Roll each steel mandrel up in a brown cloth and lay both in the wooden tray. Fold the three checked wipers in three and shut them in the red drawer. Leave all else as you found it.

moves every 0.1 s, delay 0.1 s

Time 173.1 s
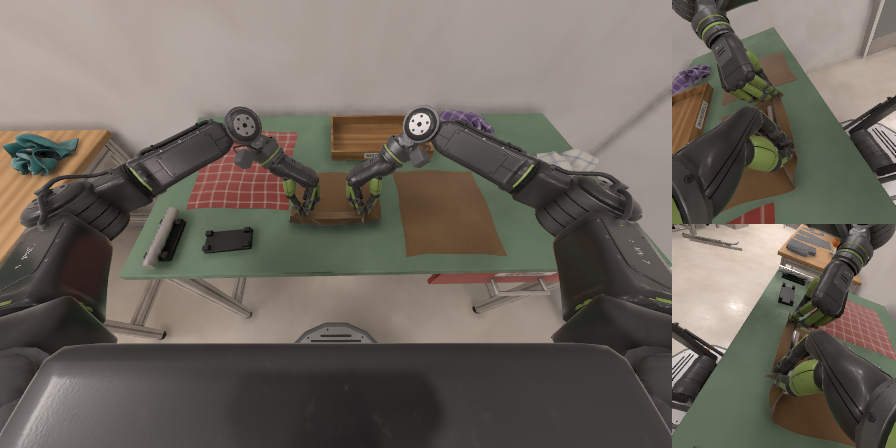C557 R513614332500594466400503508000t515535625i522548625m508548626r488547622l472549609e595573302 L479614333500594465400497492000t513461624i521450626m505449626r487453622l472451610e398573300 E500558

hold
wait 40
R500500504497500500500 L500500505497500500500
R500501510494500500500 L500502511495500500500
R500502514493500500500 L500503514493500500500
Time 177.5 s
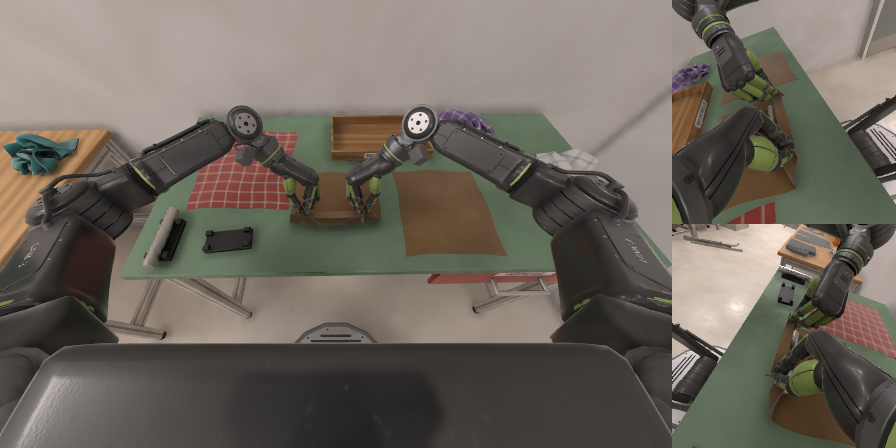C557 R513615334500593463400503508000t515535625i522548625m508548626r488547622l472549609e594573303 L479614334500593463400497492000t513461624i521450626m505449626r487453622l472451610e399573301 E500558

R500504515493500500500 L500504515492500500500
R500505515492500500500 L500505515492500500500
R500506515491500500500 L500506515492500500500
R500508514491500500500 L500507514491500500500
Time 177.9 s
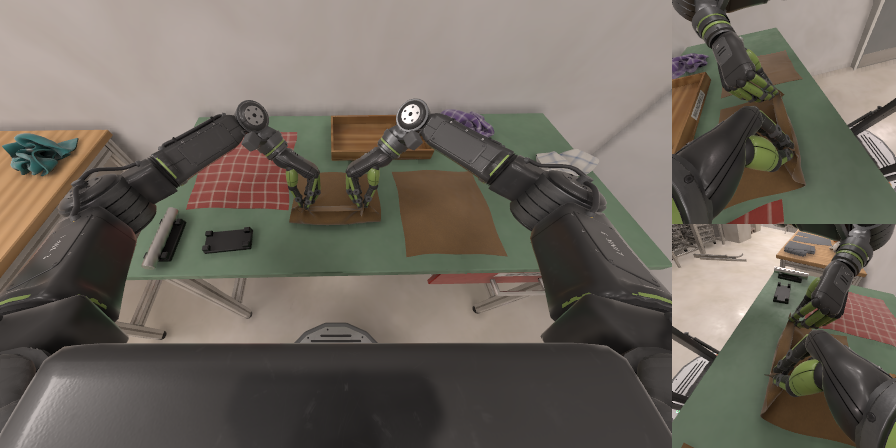C557 R513617340500588452400504508000t515535625i522548625m508548626r488547622l472549609e587574306 L479616341500588452400496492000t513461624i521450626m505449626r487453622l472451610e407574305 E500558

R500509513491500500500 L499509513490500500500
R500510512490500499500 L500510511490500500500
R500511510491500499500 L500511510491500501500
R500511508492500500500 L500511508492500501500
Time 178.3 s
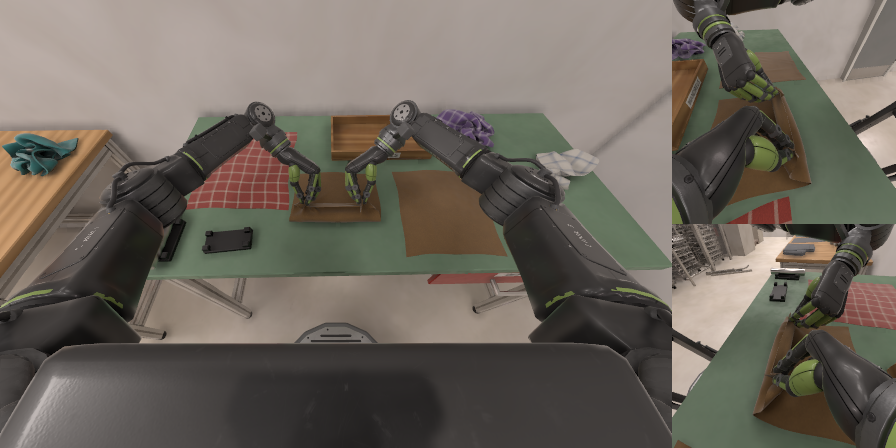C557 R513620345500580441400505507000t515535625i522548625m508548626r488547622l472549609e575575310 L479620346501580440400495493000t513461624i521450626m505449626r487453622l472451610e418575310 E500558

R500509505493500500500 L500509505494500500500
R500504501 L500505502497500500500
hold
hold
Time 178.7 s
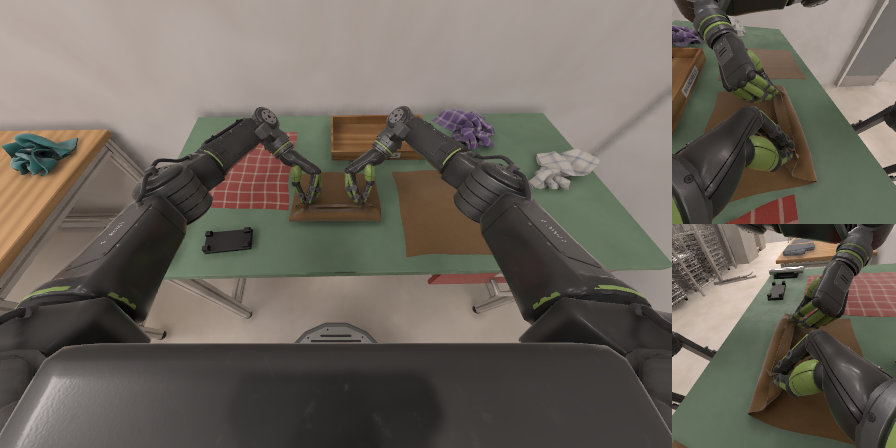C557 R513624348500574433400506507000t515535625i522548625m508548626r488547622l472549609e564575312 L479624348500574433400494493000t513461624i521450626m505449626r487453622l472451610e429576312 E500558

hold
hold
R500499499
L500499498
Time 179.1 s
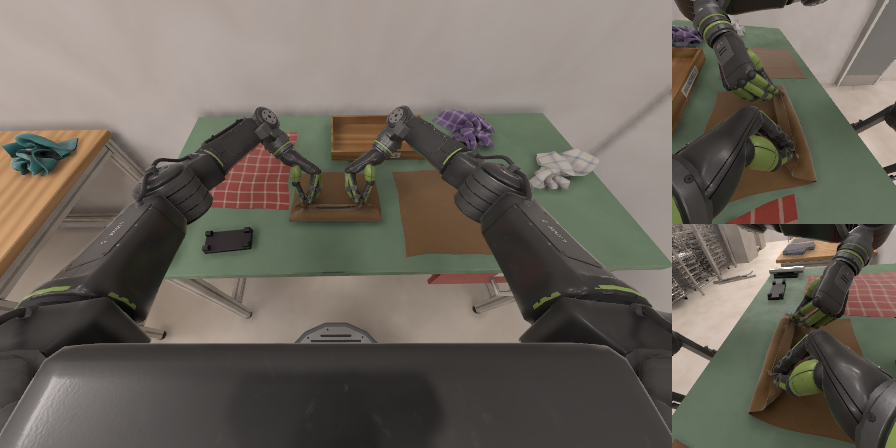C557 R513624348500574433400506507000t515535625i522548625m508548626r488547622l472549609e565575313 L479624348500574433400494493000t513461624i521450626m505449626r487453622l472451610e429576312 E500558

L500498497
hold
hold
hold
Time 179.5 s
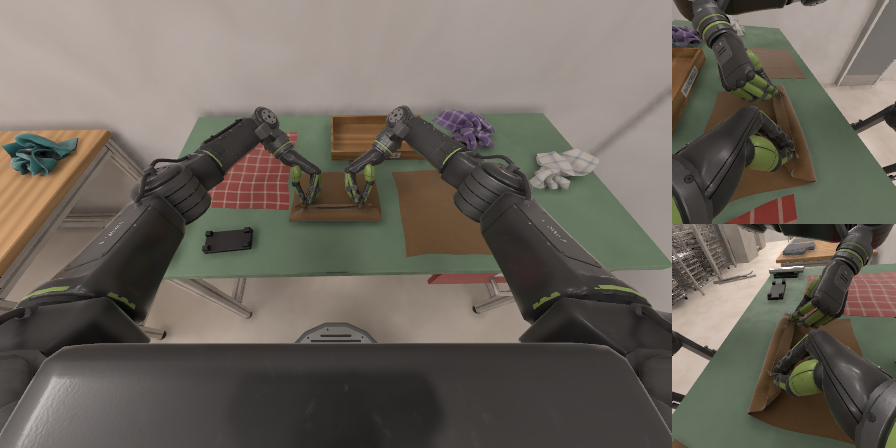C557 R513624348500574433400506506000t515535625i522548625m508548626r488547622l472549609e564575313 L479624348500574433400494493000t513461624i521450626m505449626r487453622l472451610e428576312 E500558

hold
hold
L500499498
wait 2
R501499498t504532485i497484492m497491494r500501500l500501500 L499499498t505471486i498517492m500509495l500499500
R502499498t502519492i499496497m496501497r499507500l498508501 L498499499t504484493i499505497m499500498r499492501l498492501
R503499499t500498498i500513501m497515500r500515501l498519501 L497499499t502506499i500488501m499491499r499484501l498480501
R503499499t500485500i499520501m499525502r500522500l500520500 L497499499t502518500i500479500m499478501r500478500l500478500
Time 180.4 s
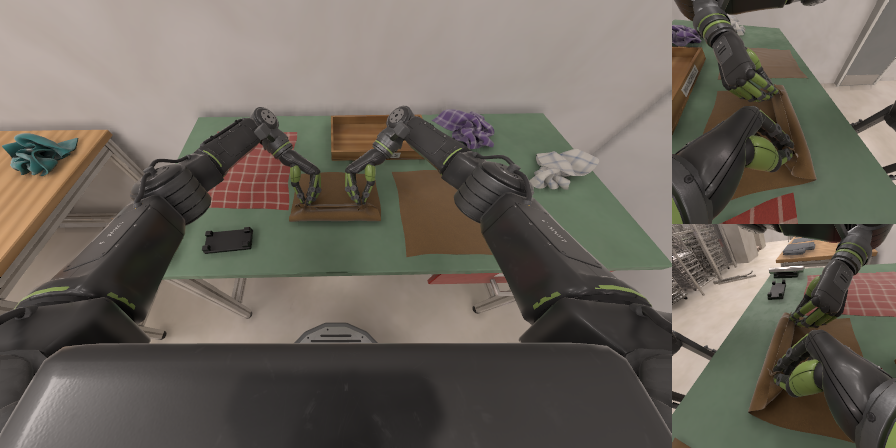C557 R514624348500574433400506507000t514538624i522551625m505551625r487551622l471554610e565575313 L478624348500574433400494493000t513460624i521448626m505447625r487448622l471446610e428576312 E500558

R503499499t501481501i499518500m500520500r501516500 L497499499t502521501i500479499m500481500r500483500l501486499
R503499499501500500500t500487501i499513500m500510499r501508499l501507499 L497499499t500514501i500488499m500489500r501490499l501493499
R503499499r500505499l501505499 L497499499501500500500t500504501l501496499
R503499498i500502500 L498499498
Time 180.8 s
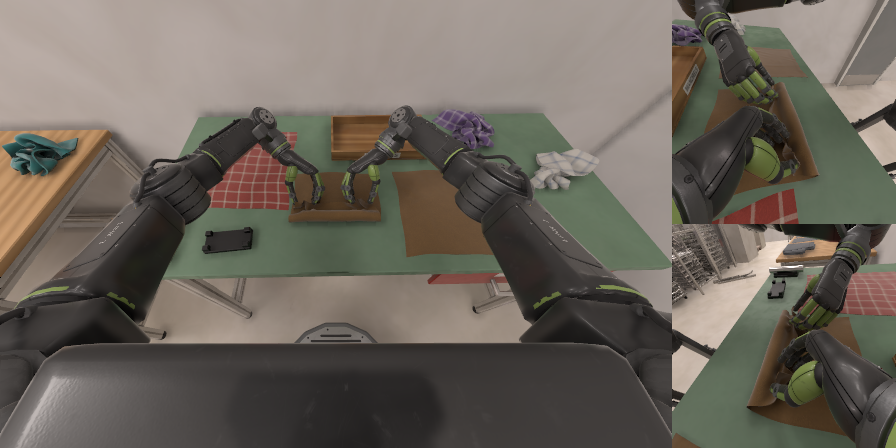C557 R515624348500575433400506506035t515522625i521570626m504572626r488570622l472571610e565575313 L477624349500574433400494493036t515479624i521428625m504428625r487429622l472428610e428576312 E500558

R503499498 L498499498t500499500i500501500
R503499499501500500500t500501500 L497499499
hold
hold
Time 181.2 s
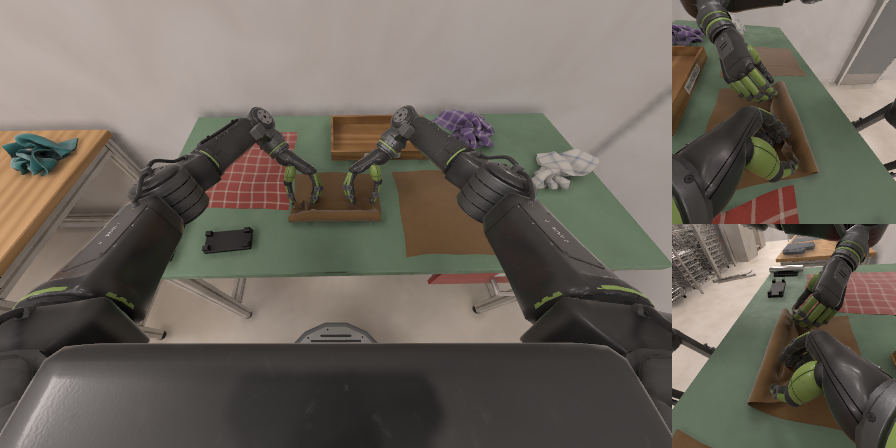C557 R516625349500575434400506507036t515521625i521572626m504573625r488573621l472575609e566575313 L476624349500575434400494493035t515478625i521428625m504428625r487427621l473425609e427576312 E500558

R500499498
hold
hold
hold
R500499497
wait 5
R502498501503501499500 L499498501504499501500
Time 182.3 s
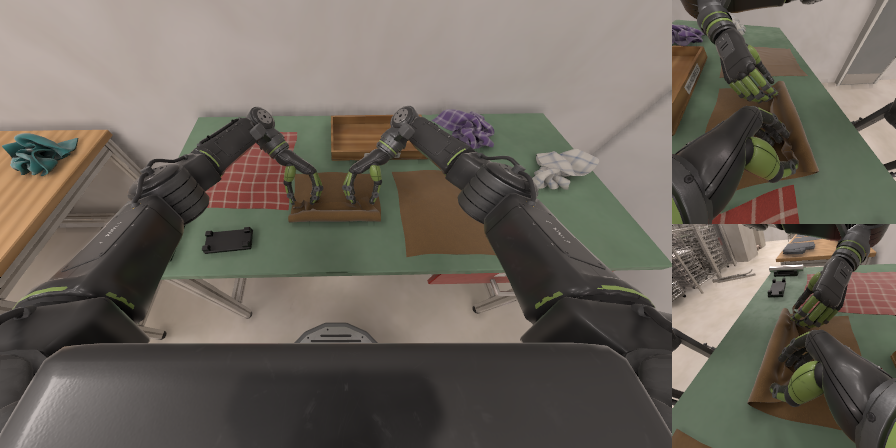C557 R516625349500575434400506506036t515522625i521572626m504573625r487573621l472575609e566575312 L476624349500575434400494493035t515478625i521428625m504428625r487427621l473425609e427576312 E500558

R503497504506503498500 L498497504507497502500
R503495505508504498500 L497496505508496502500e485493498
R502494505509504498500 L497495505509496503500
R503494504510504497500e519492497 L497493504510496503500
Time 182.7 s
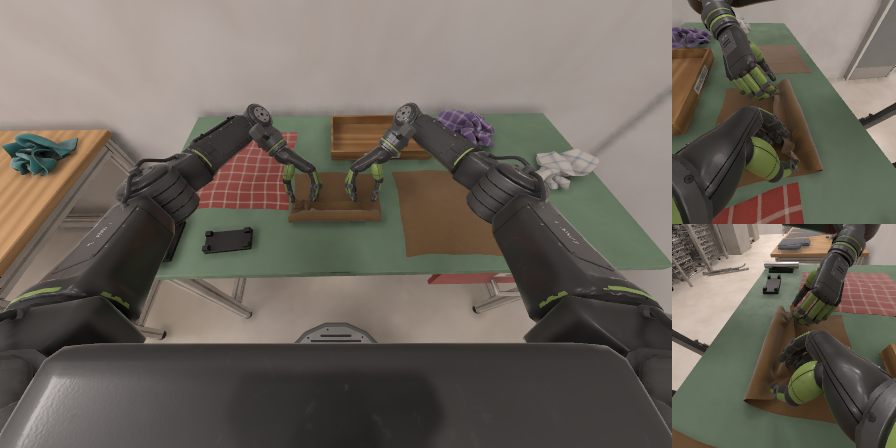C557 R517624350500579439401507510036t515522625i521572626m504573625r487573621l472575609e571575311 L476624351501579439401493490035t515478625i521428625m504428625r487427621l473425609e422574311 E500558

R502493502511504497500 L498493502511495503500
R501492500512503498500 L498492500512496502500
R501491498513502499500 L499491498512498501500
R501489496513501500500 L500490497512499500500
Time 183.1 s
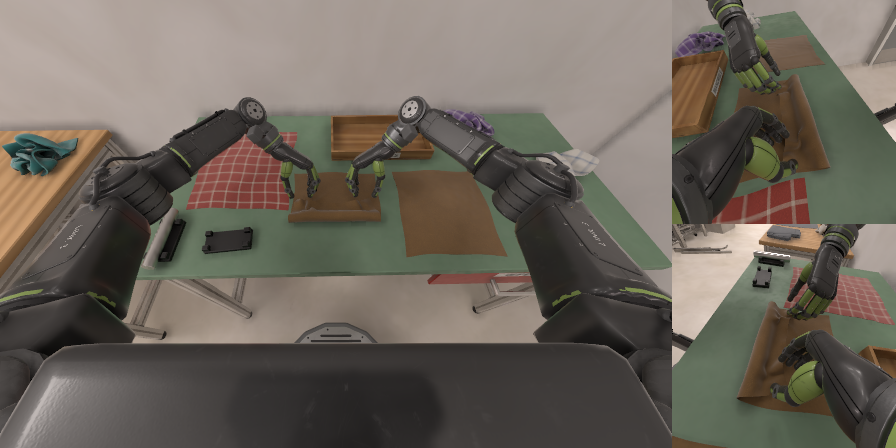C557 R518622353500589454402509517036t515522625i521572626m504573625r487573621l472575609e580572309 L474622353500589454402491482035t515478625i521428625m504428625r487427621l473425609e412572308 E500558

R500489496512501500500 L501489496512500500500
R500489496511500500500 L500489495512500500500
R500488495511500500500 L500489495511500500500
R500489494510500500500 L500489494510500500500
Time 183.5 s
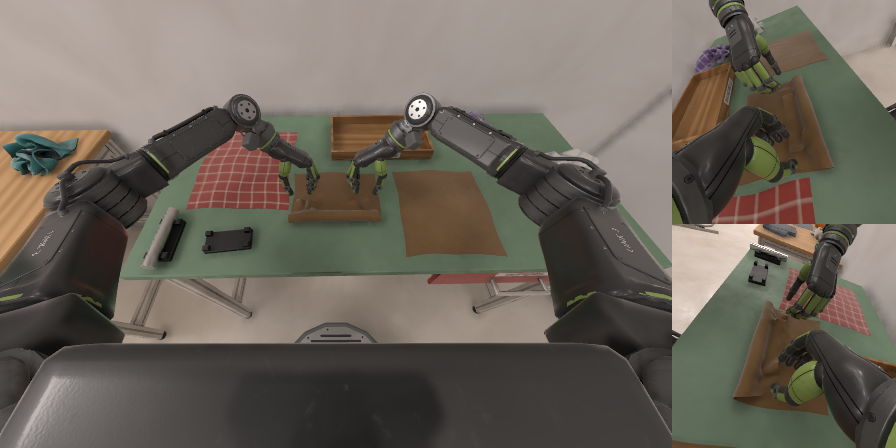C557 R518618352500596471402506520036t515522625i521572626m504573625r487573621l472575609e589570306 L474618353500596471402494480035t515478625i521428625m504428625r487427621l473425609e404571305 E500558

R500490494508500500500 L500490494508500500500
R500494496 L500494496
L500497498501500500500
R500500499500500500500
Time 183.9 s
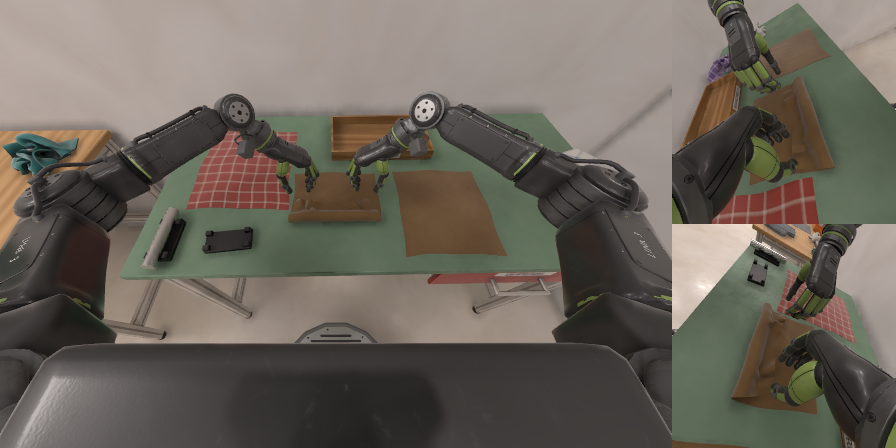C557 R518615351500598482402504520036t515522625i521572626m504573625r487573621l472575609e594569304 L474614352500598482402496479035t515478625i521428625m504428625r487427621l473425609e399569302 E500558

hold
L500499499
hold
Rt500496500i500505501m500502500r500499500
Rt500486502i501514502m500510502r500488495l501494499
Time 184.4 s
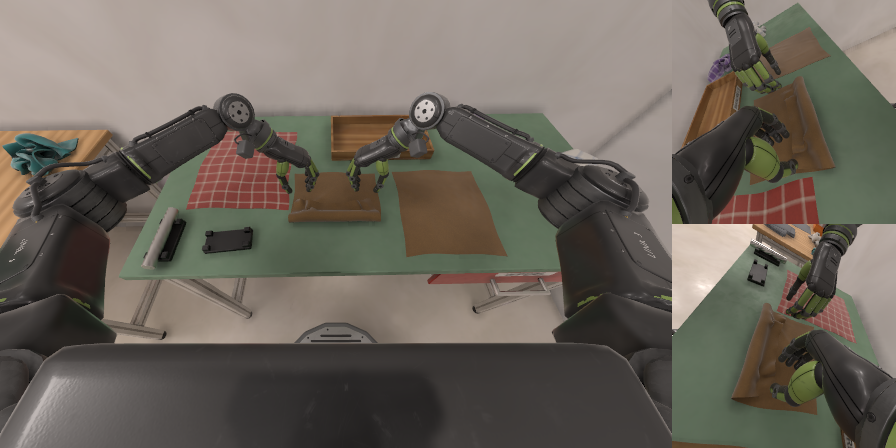C557 R518615351500598482402504520036t515521625i521572626m504573625r487573621l472575609e594569303 L474614352500598482402496479035t515478625i521428625m504428625r487427621l473425609e399569302 E500558

Rt500476501i502525501m501522502r501474478l504478491
Rt500474498i502524498m502527500r502471459l507465469
Rt500481497i502517497m502522498r503482456l505473459
Rt500489497i501508497r501494471l502490465
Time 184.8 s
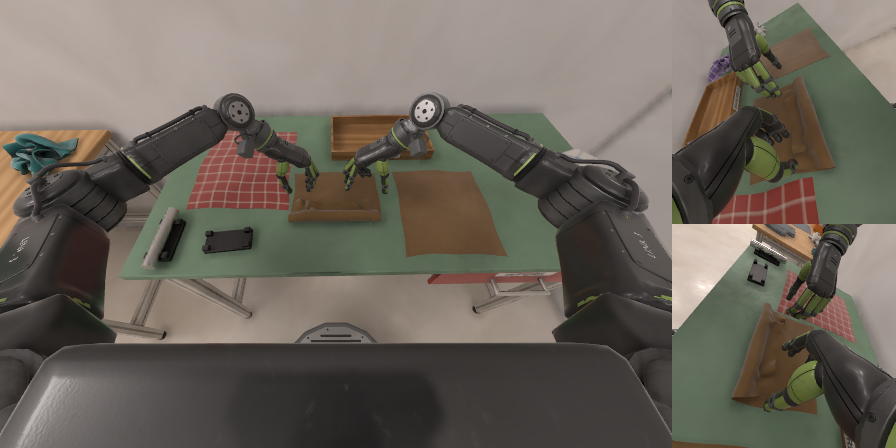C557 R518615351500598482402504520088t515495625i523598627m506599627r489542587l478542587e594569303 L474614352500598482402496479035t515478625i521428625m504428625r487427621l473425609e399569302 E500558

Rl500500482
Rr500500495
Rt500506502i500499500m500497500l500500497
R498498497501503500500t500517502i500491500m500488500l500500499 L495498497501499500500
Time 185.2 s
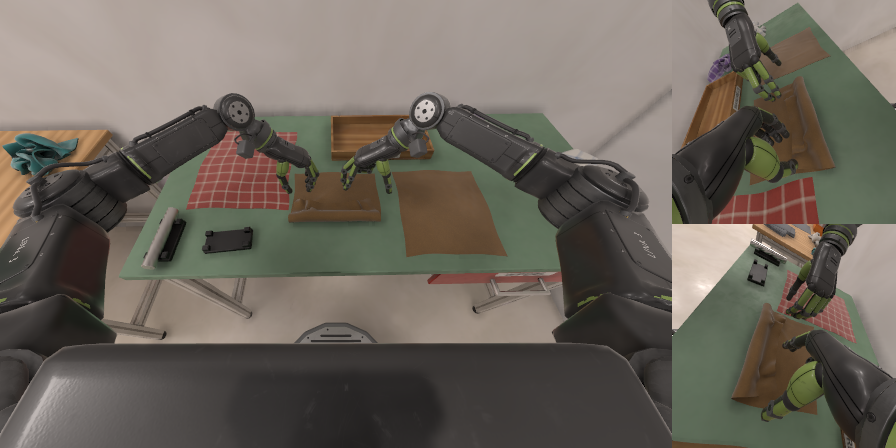C557 R518615351500598482402504520096t515488623i523601626m506606626r490540567l479539561e594569303 L474614352500598482402496479035t515478625i521428625m504428625r487427621l473425609e399569302 E500558

R496498495502508500500 L489496494502498500500
R494498492502511499500i500494499m500489500 L485495492503497500500
R493498492503512499500t500507499i500493499m500489500 L484495491503496500500
R493498492503513499500t500499500i500501500m500499500 L483496490503496501500
